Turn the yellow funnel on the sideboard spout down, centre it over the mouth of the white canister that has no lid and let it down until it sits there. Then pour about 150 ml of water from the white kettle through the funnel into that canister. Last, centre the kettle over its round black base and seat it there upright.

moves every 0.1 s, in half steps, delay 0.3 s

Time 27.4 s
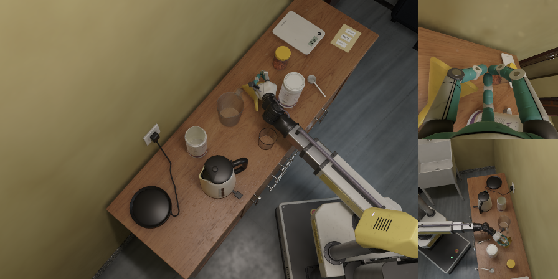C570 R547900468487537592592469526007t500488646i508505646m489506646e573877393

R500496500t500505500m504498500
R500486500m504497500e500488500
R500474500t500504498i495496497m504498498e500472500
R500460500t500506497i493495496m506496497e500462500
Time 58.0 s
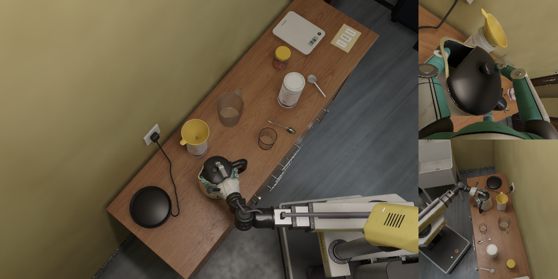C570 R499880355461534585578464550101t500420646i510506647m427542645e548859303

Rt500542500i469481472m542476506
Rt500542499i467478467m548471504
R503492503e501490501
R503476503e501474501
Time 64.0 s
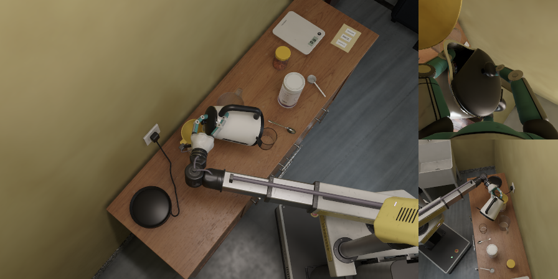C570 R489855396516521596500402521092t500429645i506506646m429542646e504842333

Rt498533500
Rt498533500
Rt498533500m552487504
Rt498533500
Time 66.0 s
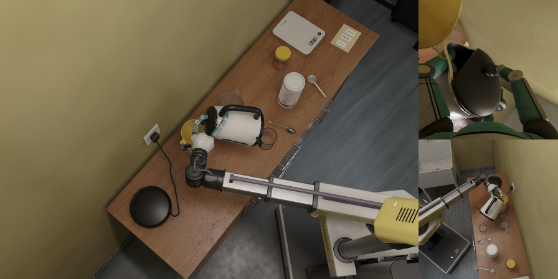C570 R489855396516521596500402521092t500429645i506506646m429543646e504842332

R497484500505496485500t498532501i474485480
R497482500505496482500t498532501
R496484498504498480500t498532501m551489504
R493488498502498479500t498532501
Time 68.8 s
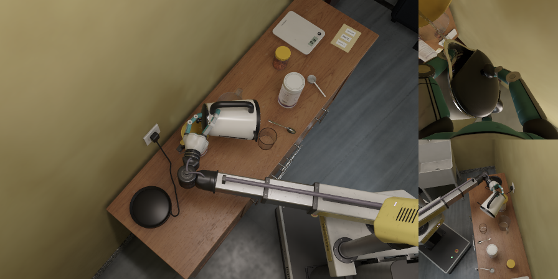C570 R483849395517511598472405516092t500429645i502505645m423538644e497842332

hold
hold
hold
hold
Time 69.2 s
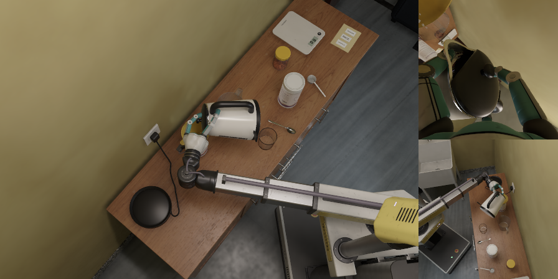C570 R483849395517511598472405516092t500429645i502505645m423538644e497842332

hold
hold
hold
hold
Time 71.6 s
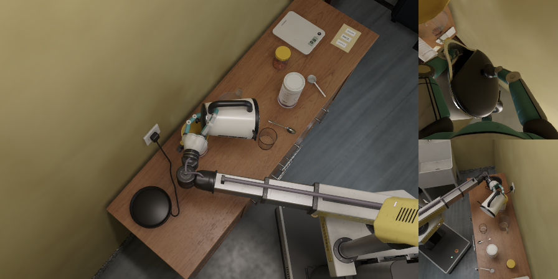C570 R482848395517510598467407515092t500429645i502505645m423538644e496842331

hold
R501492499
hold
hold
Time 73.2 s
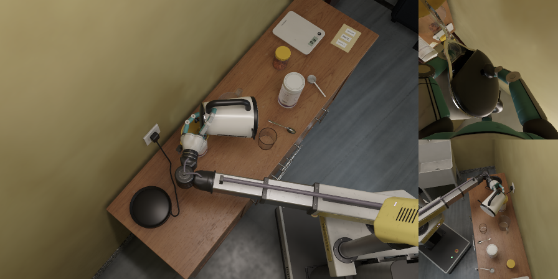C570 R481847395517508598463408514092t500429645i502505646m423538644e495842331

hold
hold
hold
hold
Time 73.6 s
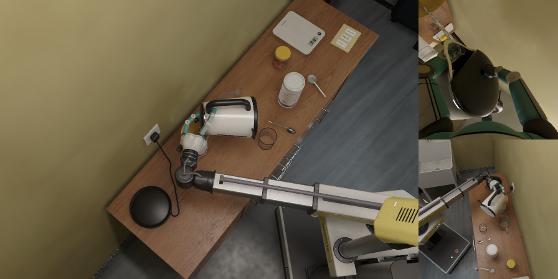C570 R481847395517508598463408514092t500429645i502505646m423538644e495842331

hold
hold
hold
hold
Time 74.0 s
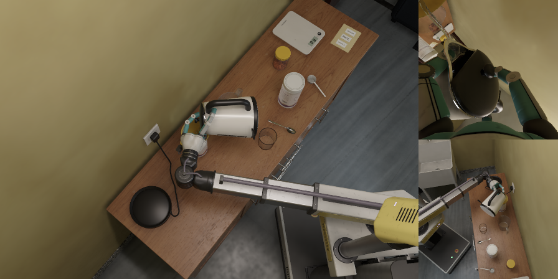C570 R481847395517508598463408514092t500429645i502505646m423538644e495842331

hold
hold
hold
hold
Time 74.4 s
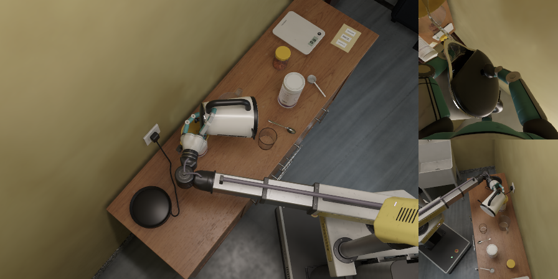C570 R481847395517508598463408514092t500429645i502505646m423538644e495842331

hold
hold
hold
hold
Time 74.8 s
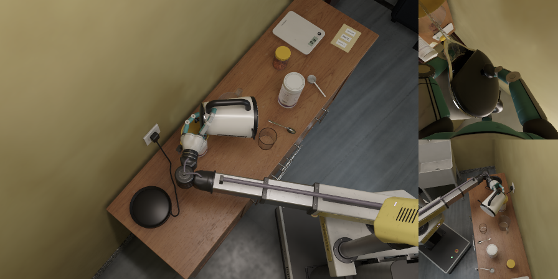C570 R481847395517508598463408514092t500429645i502505646m423538644e495842331

hold
hold
hold
hold
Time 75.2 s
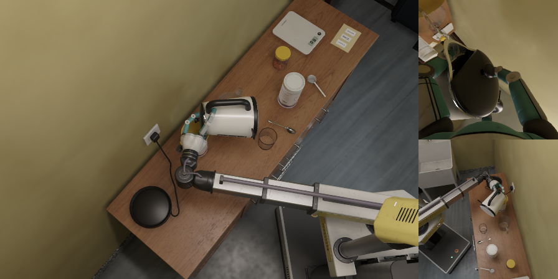C570 R481847395517508598463408514092t500429645i502505646m423538644e495842331

R500494500500500489500
R500492500500500486500
R499492499
hold
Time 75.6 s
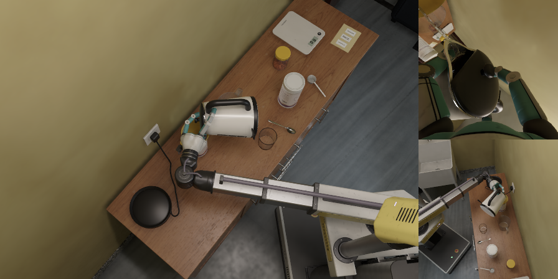C570 R481847395517508598463408514092t500429645i502505646m423538644e495842331

R501492499500500489500
hold
R501494499
hold
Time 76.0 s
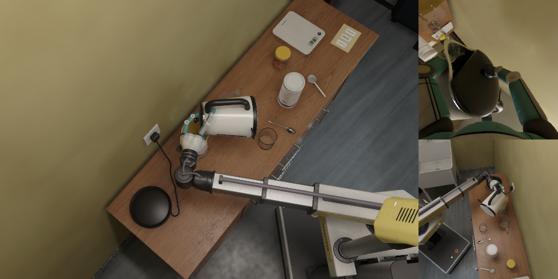C570 R480847395517508598462409514092t500429645i502505646m424538644e495842331

hold
hold
hold
hold
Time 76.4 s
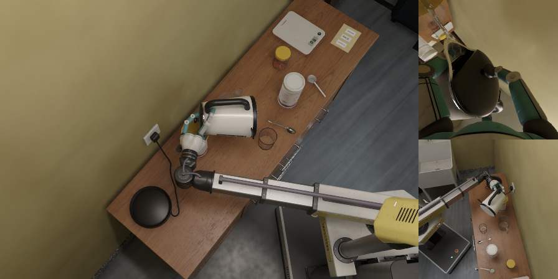C570 R480847395517508598462409514092t500429645i502505646m424538644e495842331

hold
hold
hold
hold
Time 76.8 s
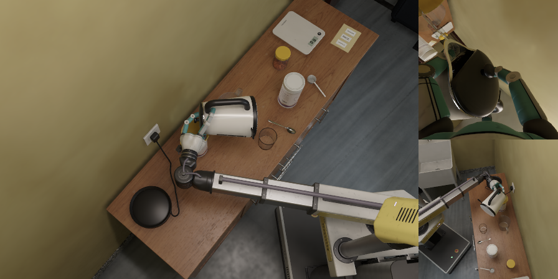C570 R480847395517508598462409514092t500429645i502505646m424538644e495842331

hold
hold
hold
hold
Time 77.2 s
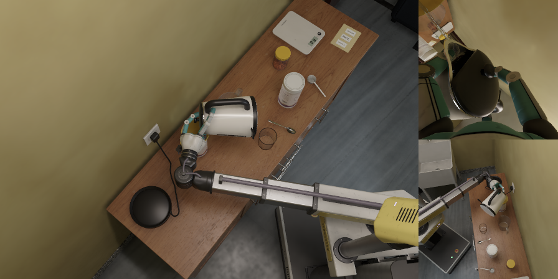C570 R480847395517508598462409514092t500429645i502505646m424538644e495842331

hold
hold
hold
R506496500500500494500
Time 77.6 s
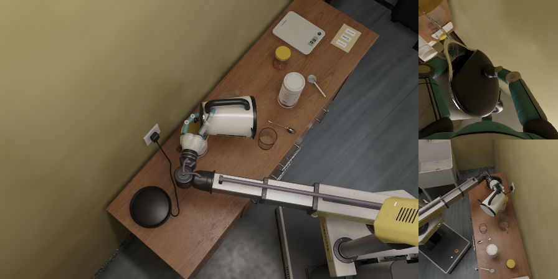C570 R480847395517508598462409514092t500429645i502505646m424538644e495842331

R508500500500500500500
R514502500498500504500
R516504499498500507500
R517506501498502510500
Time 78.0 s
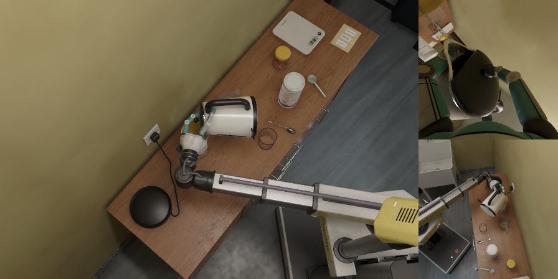C570 R481847395517508598464408514092t500429645i502505646m424538644e495842331

R517508501497502511500
R517508501498502513500
R517506501498500513500
R517506501498500510500
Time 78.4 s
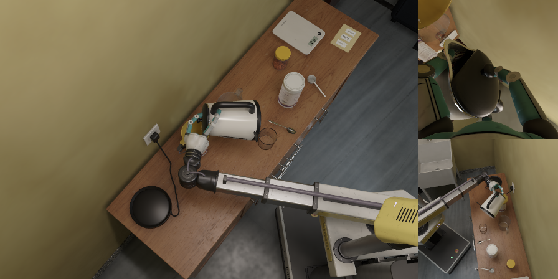C570 R484850395517513598478404516092t500429645i502505646m424538644e499842332

R517506501497502508500
R514504500497502506500
R510502499499502501500
R507498499500500497500
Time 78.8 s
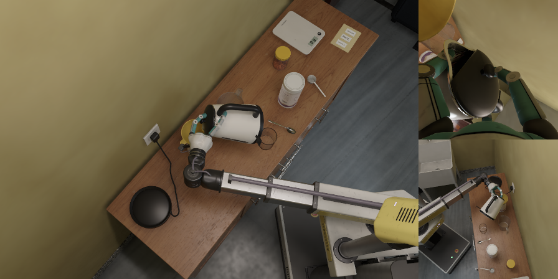C570 R488853396515517597494402518092t500429645i502505646m423538644e503842332

hold
hold
hold
hold
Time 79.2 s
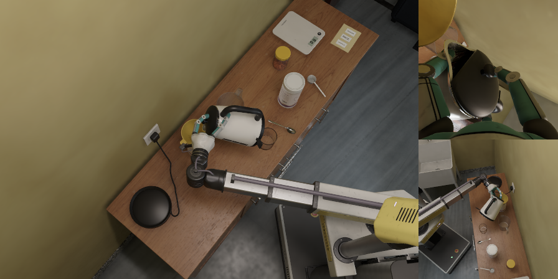C570 R489854396514519597500402519092t500429645i502505646m423538644e505842332

hold
hold
hold
hold
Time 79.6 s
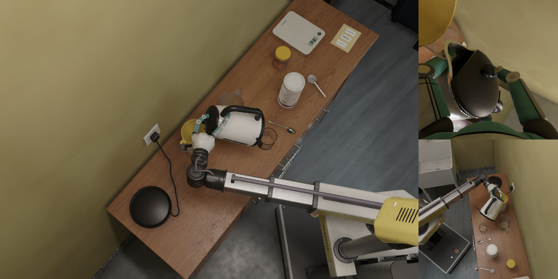C570 R489853396514519597500402519092t500429645i502505646m423538644e505842332

hold
hold
hold
hold
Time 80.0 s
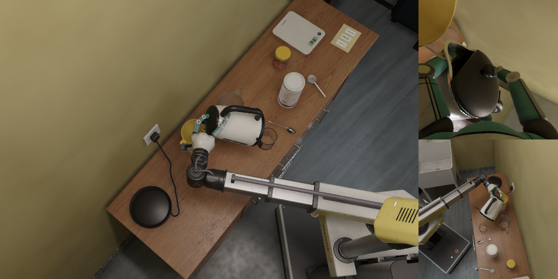C570 R489853396514519597500402519092t500429645i502505646m423538644e505842332

R500494492500500492500
R499492484502500493500
R500488473504498493500
R498486463504498493500
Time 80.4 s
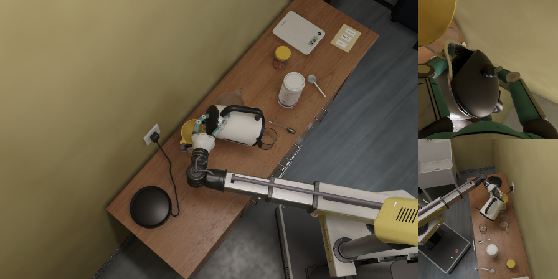C570 R489853396514518597500402519092t500429645i502505646m423538644e505842332

R496484449507496496500
R492484436507496499500
R487488427506494503500
R481492422503492506500
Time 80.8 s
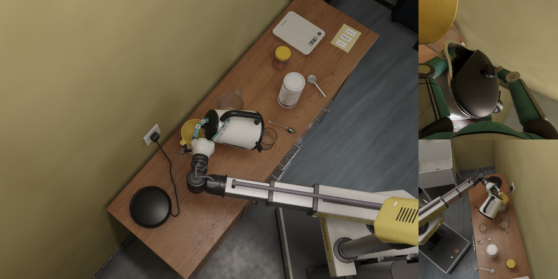C570 R488852390513516598502401516092t500429645i502505646m423538644e505842328

R476500421500490508500
R473506421495488510500
R469512425491488511500
R464514429490486512500
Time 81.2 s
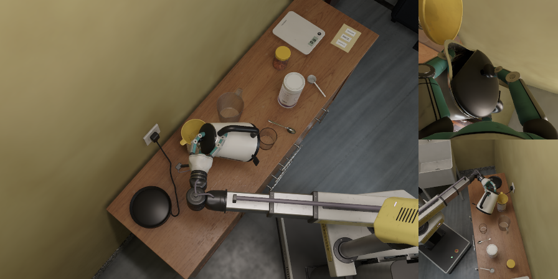C570 R484850374506514599511401513092t500429645i501505646m423538644e506842315

R461514435491484514500
R458514441491484514500
R457512448491484514500m558475503
R455510455490482515500
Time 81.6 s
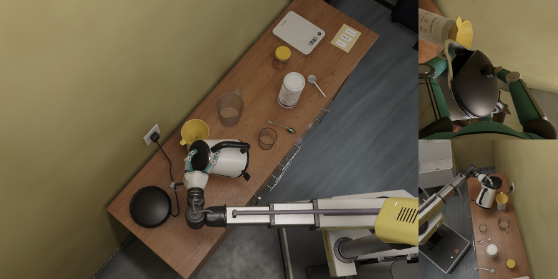C570 R477854358494520598524405521092t500429645i501505645m423538644e506841301

R455508460490482515500e499506479
R454506466491482514500e498508483
R453504470491482514500e498510489
R451502474491482514500e499508493
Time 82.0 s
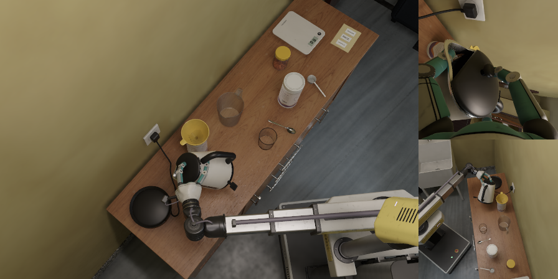C570 R465857347476526594538414534092t500429645i501505646m423538644e505841292

R453500476490482515500e497510497
R453500476490480515500e499510499
R453498476490480515500e500512500
R454498474490482515500e497512500
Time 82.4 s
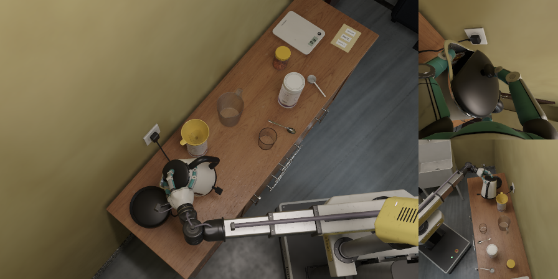C570 R454858341460528587546423545092t500429645i502505646m423538644e504841290

R454498474488482514500e496512501
R453496473488482514500e496512501
R456494473487482515500e494512503
R454494472487480515500m557472503e496514504
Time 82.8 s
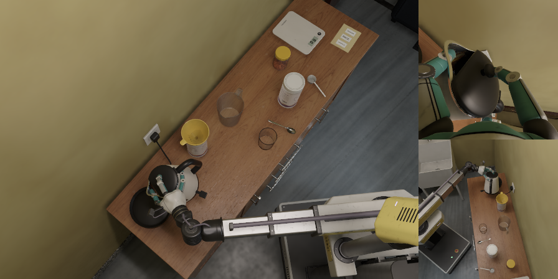C570 R445858336446528580549434556092t500430645i502505646m424539644e503841290

R458494473487482512500e496514504
R464494476488484511500e493516504
R472494479490488510500e496516504
R479494484491490505500e497516503
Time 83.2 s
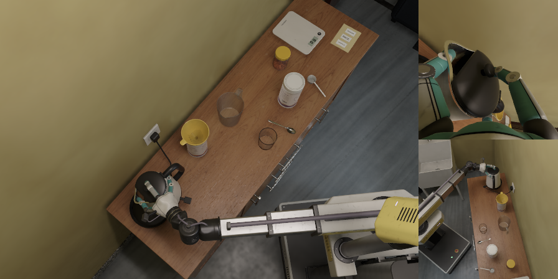C570 R433857329431527567548448571091t500430645i502505646m424539644e500840291

R486496488494494503500e499516501
R493496493496496501500e501516501
R499496496e503518500
R501496499500498500500i469478467m556470502e504516502
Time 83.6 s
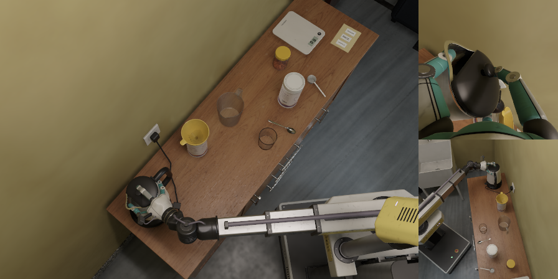C570 R427856325424526560547457577091t500430645i502505646m424540644e499840291

R503498500501500501500e503516500
R503498500501500501500e503516500
Re501510499
R504498499e501508499
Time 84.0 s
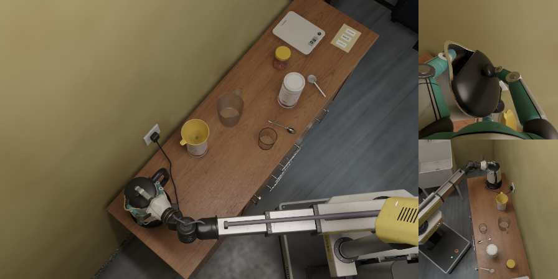C570 R426856325423524559547459578091t500430645i502505646m424540644e499841292

R504498499500500500500e501510499
R501500499e501508499
R501508499e501516499
R503522500501500499500e501526499
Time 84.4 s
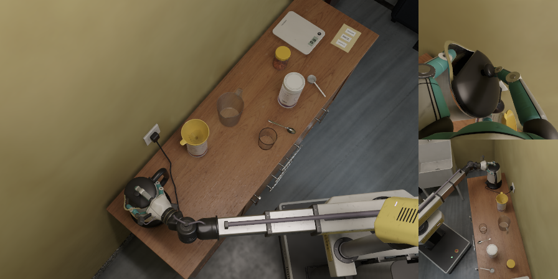C570 R427856325423523559547459578091t500430645i501506646m424540644e499841292

R503538500t500543497i469478467m556469503e500538500
R503552500e500544500
R503554500e500546500
R504548499e500546500
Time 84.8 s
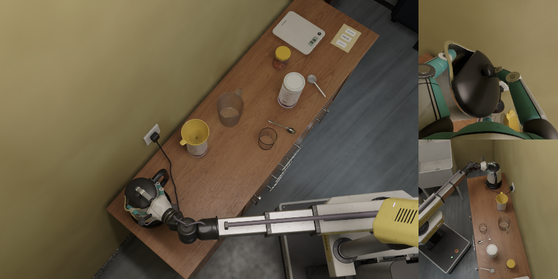C570 R426860325422523559547459578091t500430645i501506646m424540644e499846292

R504546499e501544499
R501544499e500544500
R501536499e501544499
R503522500m556468503e501530499
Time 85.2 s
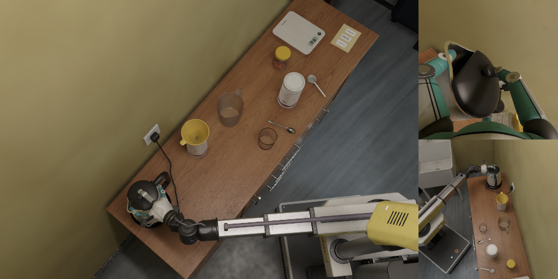C570 R427871325423524559547459578091t500430645i501506646m424540644e499856292

R504508502e501516501
Ri466478465m552463502e501506501
hold
hold
